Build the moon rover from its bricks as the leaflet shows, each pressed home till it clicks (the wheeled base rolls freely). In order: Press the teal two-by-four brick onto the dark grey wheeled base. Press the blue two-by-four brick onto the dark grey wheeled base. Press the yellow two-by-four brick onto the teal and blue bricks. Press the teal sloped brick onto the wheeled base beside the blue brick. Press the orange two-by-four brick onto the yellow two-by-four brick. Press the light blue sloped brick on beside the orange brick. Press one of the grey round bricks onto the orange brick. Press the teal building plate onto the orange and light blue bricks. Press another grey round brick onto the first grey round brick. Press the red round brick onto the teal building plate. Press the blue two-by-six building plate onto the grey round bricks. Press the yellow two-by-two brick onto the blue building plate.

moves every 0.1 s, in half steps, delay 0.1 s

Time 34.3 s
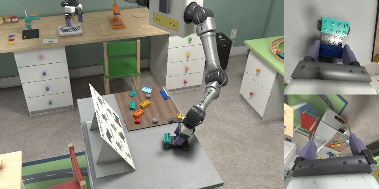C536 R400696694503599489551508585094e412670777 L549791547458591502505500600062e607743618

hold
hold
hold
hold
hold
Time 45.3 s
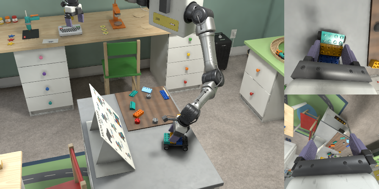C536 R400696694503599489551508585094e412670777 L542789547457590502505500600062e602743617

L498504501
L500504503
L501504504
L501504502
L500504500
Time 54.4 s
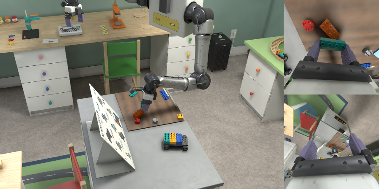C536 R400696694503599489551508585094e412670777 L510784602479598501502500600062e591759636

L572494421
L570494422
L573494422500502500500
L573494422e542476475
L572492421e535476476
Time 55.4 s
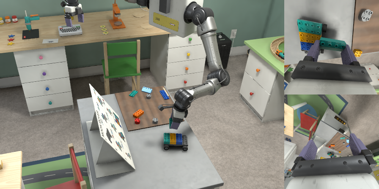C536 R400696694503599489551508585094e412670777 L551781558479598501504500600062e612744620

L567502427
L553508442
L534514460
L519518479
L509520492500502500500
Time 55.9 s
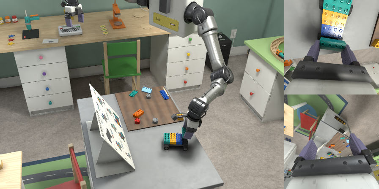C536 R400696694503599489551508585094e412670777 L561783546479598501504500600062e614739615

L502514499
L500508500
L500504500
L500502500
hold
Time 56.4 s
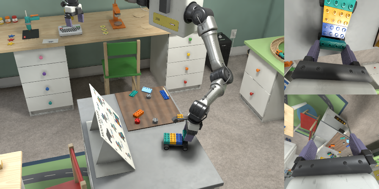C536 R400696694503599489551508585094e412670777 L562786546479598501505500600062e613739616

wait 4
L500504500
L500508500
L500512500
L500514500
L497514500
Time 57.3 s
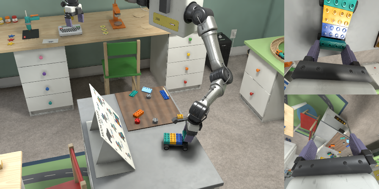C536 R400696694503599489551508585094e412670777 L562788546479598501505500600062e613740616

L497512500
L497510500
L497508500
L497506500
L497504500
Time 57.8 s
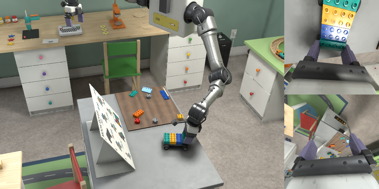C536 R400696694503599489551508585094e412670777 L561791546479598501505500600062e611740616

L497506500
L498506501
L500506503
L501506502
L501504502
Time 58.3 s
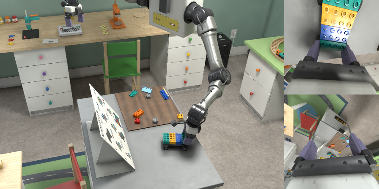C536 R400696694503599489551508585094e412670777 L561792546479598501505500600062e611740616

L501504504
L501504502
L500506500
L500508500
L501512502
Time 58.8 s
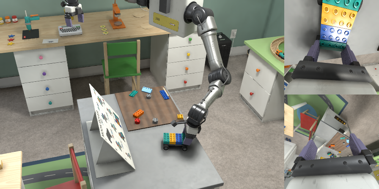C536 R400696694503599489551508585094e412670777 L560792546478598501505500600062e611740616

L501516504
L502522506
L502526509
L503530510502500496500
L503530513
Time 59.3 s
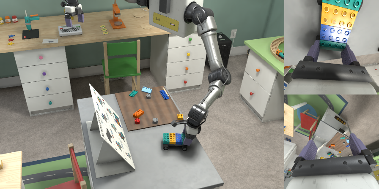C536 R400696693503599489551508585094e412670777 L561793546478598501505500600062e611741617

L502534514503500497500
hold
L503534516
hold
hold
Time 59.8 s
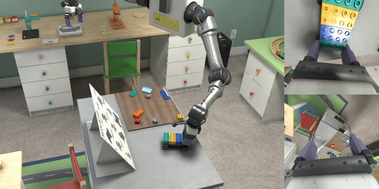C536 R400696693503599489551508585094e412670777 L560793546477597501505500600062e611741617

L502524509502500496500
L501512504502500499500
L500506503500500500500
L500502500500500500510
L500500500500500500508
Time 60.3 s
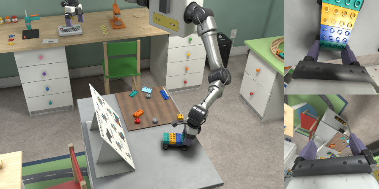C536 R400696694503599489551508585094e412670777 L560793546477597501505500600062e611741617

hold
hold
L500498500
L500488500
L500474500
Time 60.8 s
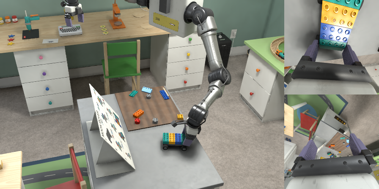C536 R400696694503599489551508585094e412670777 L560792546477597501505500600070e611741616

L497464503
L491460511e505500503
L474466528500496503500
L458480546500488503475
L443492562501478504500
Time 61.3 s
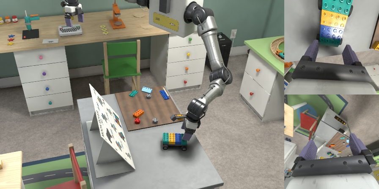C536 R400696694503599489551508585094e412670777 L557783550476597500502500600070e613742619

L432500571499468508500
L427504575499464511500
L429506577499464511500
L429506577498464510500e467548560
L427508575498464510500e461548562
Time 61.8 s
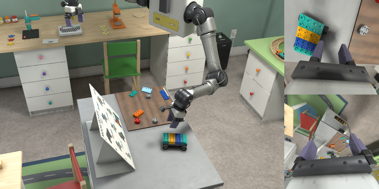C536 R400696694503599489551508585094e412670777 L538783569470595491472500596045e608754633

L427508575498462510500e455544562
L430506575497462508500e454540563
L430504575495464507500e449536567
L430506575495464507500
L429506574494464508500
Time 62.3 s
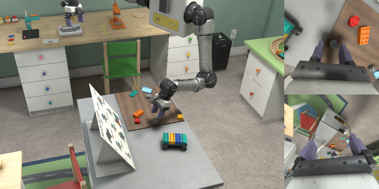C536 R400696694503599489551508585094e412670777 L517785592469592475438500579045e595765650

L430506572494466508500
L441506563495472507500
L455504552497482503500
L469502534498492501500
L480502523
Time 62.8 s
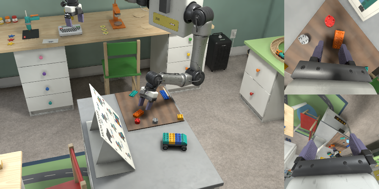C536 R400696694503599489551508585094e412670777 L503786607471589465422500563045e583768664

L488502513500500500500
L494502508
L497500503
hold
hold
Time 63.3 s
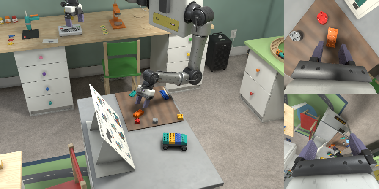C536 R400696694503599489551508585094e412670777 L501786609471589465422500563045e581768666

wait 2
L492508491
L484518482
L477530473
L476540468
L482536476
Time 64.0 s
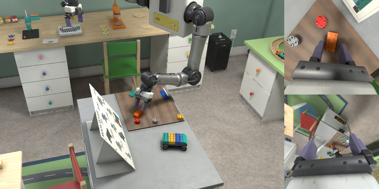C536 R400696694503599489551508585094e412670777 L497791605471589465422500563045e578767662

L492528491
L499514498
hold
L500500500
L500500500500500500460
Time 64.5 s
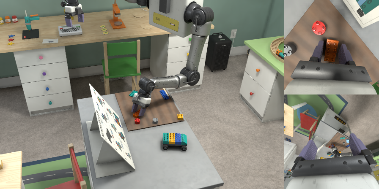C536 R400696694503599489551508585094e412670777 L495796602471589465422500563045e577767662

L500502500500500500460
L500502500500500500460
L500500500
hold
L500500500500500500460
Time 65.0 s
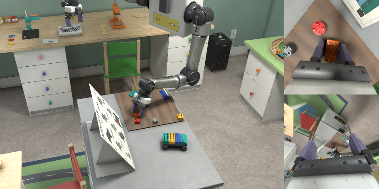C536 R400696694503599489551508585094e412670777 L495796602471589465422500563035e577767662

L500500500
hold
hold
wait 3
L500486500
L500472500
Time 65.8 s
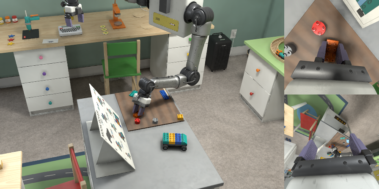C536 R400696694503599489551508585094e412670777 L495795602471589465422500563030e577767662

L502458496
L509450489
L524452469500494500500
L539462451500488500500
L554470431500480500500
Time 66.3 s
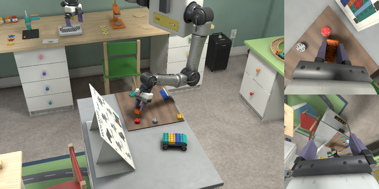C536 R400696694503599489551508585094e412670777 L502783595473589463419500558030e577766658

L565476419500474500500
L569482412500470500500
L569484412500468500500
L569482412499468498500
L571482413499468498500
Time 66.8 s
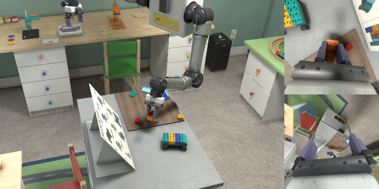C536 R400696694503599489551508585094e412670777 L519778573483589458407499536030e580764648

L571484413500468500500
L569486415500470500500
L569488415499472498500
L565492419500474500500
L552500435500482500500
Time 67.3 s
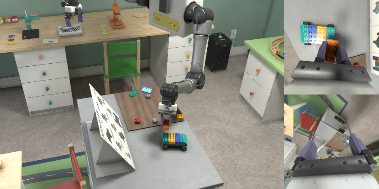C536 R400696694503599489551508585094e412670777 L539775549496589455400499507030e582759637

L536508456500490500500
L520514477
L508518491
L503516497
L500510500
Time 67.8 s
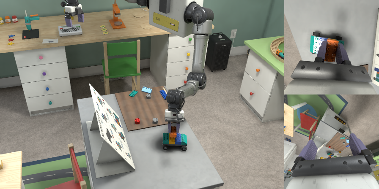C536 R400696694503599489551508585094e412670777 L543778544497589455400499505030e583757634

hold
hold
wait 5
L497504503499500498500
L494510505
L495514504
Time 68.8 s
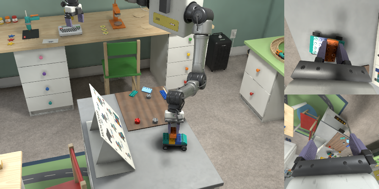C536 R400696694503599489551508585094e412670777 L542780544498589454400500505030e583757634

L498514501
L500512500
L500512500
L499510498
L499508498
